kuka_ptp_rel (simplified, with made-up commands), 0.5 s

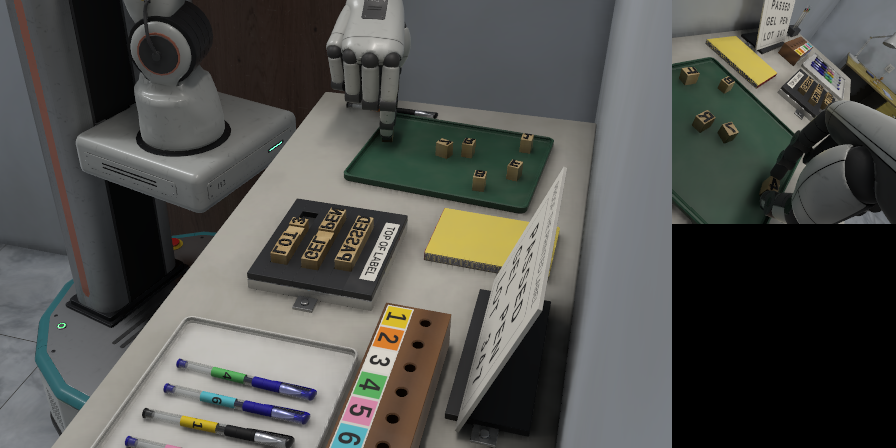R joints -21 -9 127 -69 82 85, 476 -1 35, 3 -8 -100, 37 -92 8, 2, tips 28 47 177, 29 84 178, 7 57 90, -14 54 83, -30 54 78. Torso joints 295. Camera 1029 -981 598, -46 70 -55, 84 54 -2

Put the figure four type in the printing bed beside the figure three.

PTP_REL {A1 0.87, A2 -2.59, A3 -1.04, A4 0.01, A5 0.75, A6 -5.14}
GRIP(0.1)
